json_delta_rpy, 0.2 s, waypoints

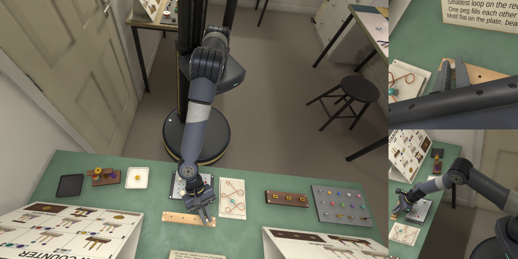R 655 -388 34, 76 -4 -65, -5 -100 0, 10. Camera 680 -506 802, -43 30 -85, 50 86 6

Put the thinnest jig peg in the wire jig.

{"arm": {"position": {"x": -5.0, "y": 0.7, "z": 35.3}, "grip": 0.00}}
